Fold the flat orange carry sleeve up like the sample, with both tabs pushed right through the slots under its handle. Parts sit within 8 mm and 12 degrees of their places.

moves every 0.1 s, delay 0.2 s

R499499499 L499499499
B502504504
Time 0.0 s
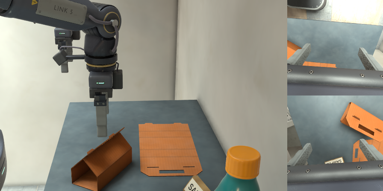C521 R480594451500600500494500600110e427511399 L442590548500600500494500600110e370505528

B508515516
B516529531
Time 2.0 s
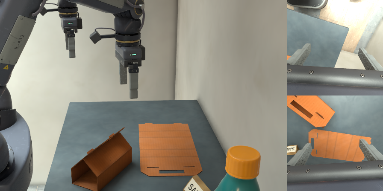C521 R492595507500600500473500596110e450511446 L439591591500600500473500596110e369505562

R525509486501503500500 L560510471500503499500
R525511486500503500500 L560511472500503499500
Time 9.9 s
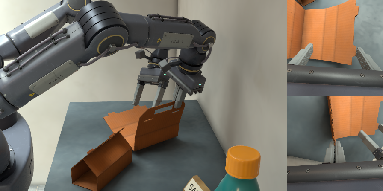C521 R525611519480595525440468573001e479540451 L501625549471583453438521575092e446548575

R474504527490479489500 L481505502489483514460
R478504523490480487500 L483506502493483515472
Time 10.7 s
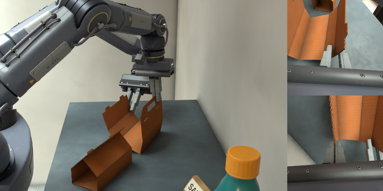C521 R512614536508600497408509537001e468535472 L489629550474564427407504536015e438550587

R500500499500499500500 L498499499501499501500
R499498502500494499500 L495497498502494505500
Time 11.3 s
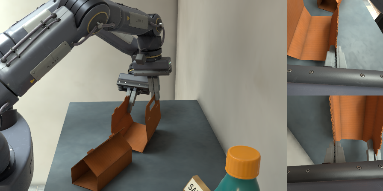C521 R511613539512599497403512523001e468535473 L488629549479564426403494523002e436547587

hold
hold
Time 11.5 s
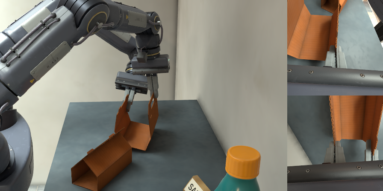C521 R510612540513599498402513514001e467534474 L487627548481563425402486513002e434545587

hold
R504504490500513500500 L503504502498513491500
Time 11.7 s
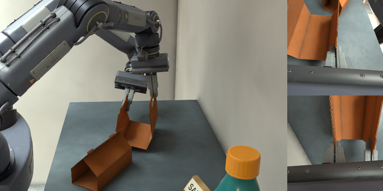C521 R510612541513599498402513512001e467534474 L487627548482563425402485511002e434544587

R506507484500523500500 L508508505497523484540
R505506487500518500500 L507507504497518488540
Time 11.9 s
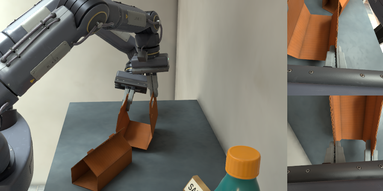C521 R510612540513599498402513514001e467534474 L487627549481564425402486513002e434544587

L501502501499507495540
L498499500500502499540
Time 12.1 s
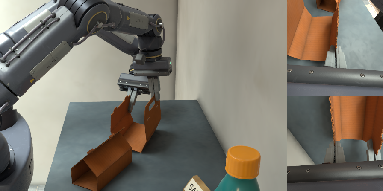C521 R512614538511599497405512528001e468534473 L488629550477564427404497528002e436548587

R499500499 L499498499500500500540
L500499499500500501534
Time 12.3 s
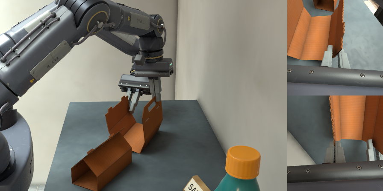C521 R512614536511599496407512534001e468534473 L489630550476564428406502534019e437549587

hold
hold
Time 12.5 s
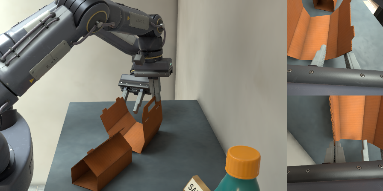C521 R512614536511599496407512534001e467534473 L489630550475564428406502534041e437549587

hold
hold
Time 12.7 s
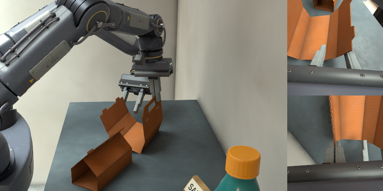C521 R512614536511599496407512533001e467534473 L489630550475564428406501534044e438549587

L500499499500500499468
L500498499
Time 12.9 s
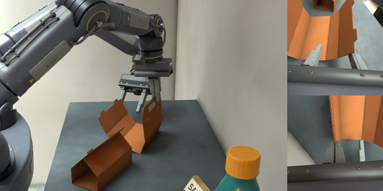C521 R512614536511599496407512533001e467534473 L489630550475564428406501534060e438549587

L499497499500500500460
L499497498500500500460
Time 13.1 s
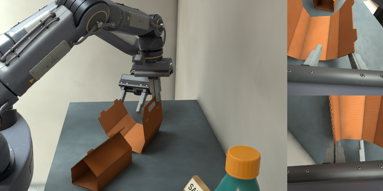C521 R512614536511599496407512533001e467534473 L489630550475564428406502534060e438549587

L499498498500500500460
L500499499500500500460
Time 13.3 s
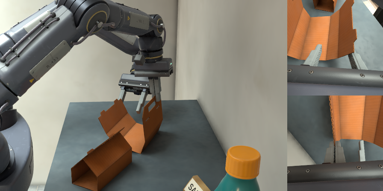C521 R512614536511599496407512533001e467534473 L489629550475564427406502534060e437549587

L500499499501500500464
hold
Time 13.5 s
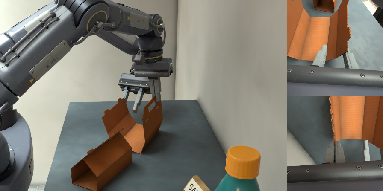C521 R512614536511599496407512533001e467534473 L489629550475564427406502534036e437549587

L499499499500500500500
hold
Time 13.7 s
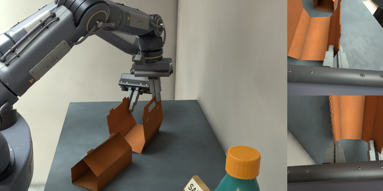C521 R512614536511599496407512533001e467534473 L489629550475565428406502534002e437549587

R499500500 L498499499500499501500
R498498503500494499500 L496497497501494505500
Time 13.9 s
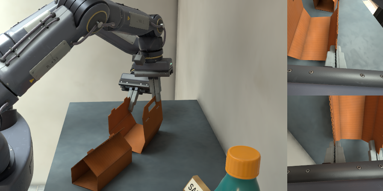C521 R512614536511599496407512533001e467534473 L489629550475565428406502534001e437549587

R497496507500488499500 L494496496503488509500
R496494509500485498500 L493494495503485511500
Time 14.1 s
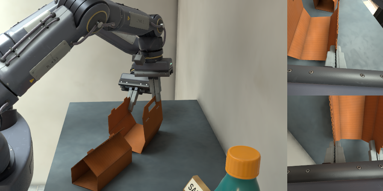C521 R512614537511599496406512533001e467534473 L489629550476564428405501533001e437548587

R496493508500485498500 L494493495502485511500
R497495504500491499500 L496495496501491507500
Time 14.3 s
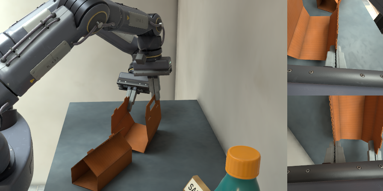C521 R512613538512599497403513523001e467534474 L488628549478564427403493523001e436546587

L498497498
L499499499500500501500
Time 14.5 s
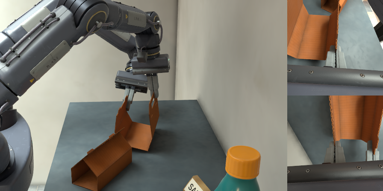C521 R511612540513599498402514513001e467534474 L487627549481564425402486513001e434544587

L499499499
hold
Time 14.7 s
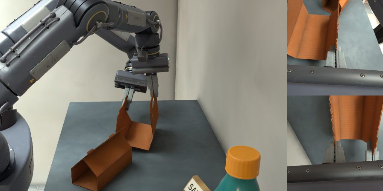C521 R511612540513599498402513512001e467534474 L487626548481564425402485512001e434543586

hold
L499500498
R500499498
hold
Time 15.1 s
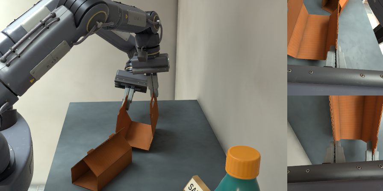C521 R511612540513599498402513512001e467534474 L487626548481564425402485512001e434543586

hold
hold
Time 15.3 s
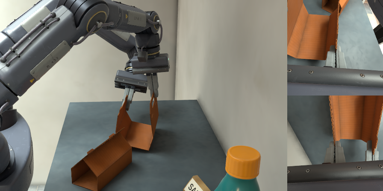C521 R511612540513599498402513512001e467534474 L487626548481564425402485512001e434543586

R498500501501492496500 L492502495501492498500
R497502504501485493500 L486505491501485494500
R496502505501481491500e499494494 L482506488501481492500e468480513
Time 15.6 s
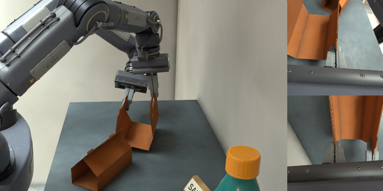C521 R511612540513599498402513512001e467534474 L487626548481564425402485512001e434543586

R497502506501481491500 L484508488501482493500
R497504505501482491500 L486508486501482493500
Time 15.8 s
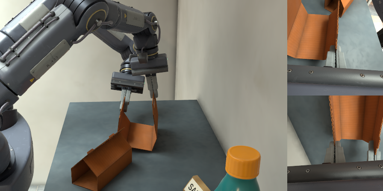C521 R510613541517599500401517502001e466533473 L484628547492565424401489501001e429539588

R496505505502482491500 L488508485501482493500
R495504505502482491500 L489509484501482493500
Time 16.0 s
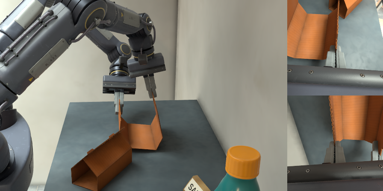C521 R509613542522597504403523489001e466532471 L481629544506565424401495488001e422535591

R494504504502483491500 L491508484500483495500
R494503502502486493500 L495504488498487502500
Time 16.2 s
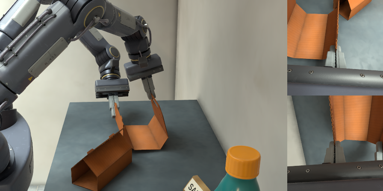C521 R509614543526596506406526479001e466530470 L479631542516565426402499478001e417533592

R495500500503490495500 L500498491495490509500
R495498497503490495500 L506494493492490516500
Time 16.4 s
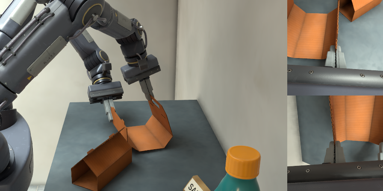C521 R507616545531594512412533465001e465529469 L477633538531565430407505463001e413533595

R493497496503489495500 L508493493489489520500
R492497495503488495500 L509493493487488521500
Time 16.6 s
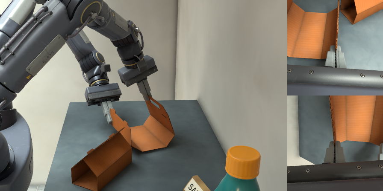C521 R506616545532594515416535460001e465528468 L477634537533564431410501457001e414533594

R492498494503487496500 L510494494486487520500
R492499494504487496500 L510495496485487519500
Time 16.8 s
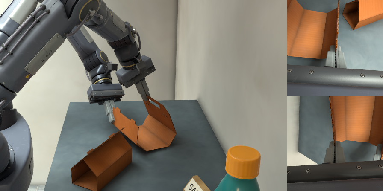C521 R504616544534592520421539453001e464526465 L479632536530564429415483449001e416532591

R492499493504487496500 L510497498485487518500
R493499491504488496500 L510498498484487517500
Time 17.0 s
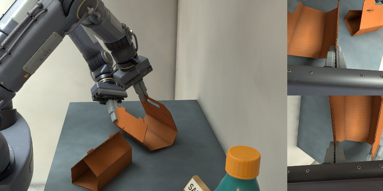C521 R503615544534591524425542448001e464525462 L481631535528562426422470445001e419532590

R493499490504488496500 L510499499483487516500
R495500491503490497500 L508500500485489513500
